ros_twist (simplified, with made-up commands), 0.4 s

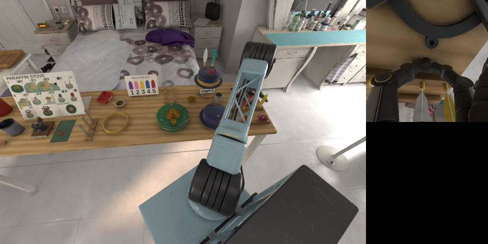R 406 -736 25, -25 6 -97, -38 -93 4, 18, tips 0 -24 175, 30 120 161, 0 17 177, -30 119 162. Base. Camera 2 160 870, 50 -35 -79, -57 -82 0

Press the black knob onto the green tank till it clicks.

twist: {linear: {x: 0.000, y: 0.000, z: 0.030}, angular: {x: 0.00, y: 0.00, z: 0.00}}
gripper: {position: 0.002}
thumb: {thumb_x: 0.000, thumb_y: 0.009, thumb_z: -0.006}
index: {index_x: 0.000, index_y: -0.030, index_z: 0.021}
middle: {middle_x: 0.000, middle_y: -0.009, middle_z: -0.009}
ring: {ring_x: 0.000, ring_y: -0.030, ring_z: 0.023}
cmd_vel: {linear: {x: 0.000, y: 0.000}, angular: {z: 0.000}}
